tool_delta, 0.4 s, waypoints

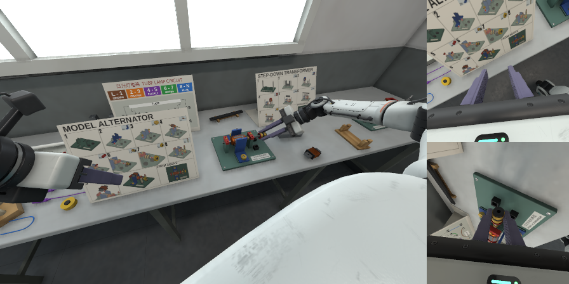R 248 479 529, -68 72 15, 23 40 -89, 27. L -263 307 181, 4 90 42, 100 0 -8, 49. Base. Head -30 45. Camera 551, 0 71 71, 100 0 0

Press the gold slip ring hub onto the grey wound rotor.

R492500506500500500473 B500500500
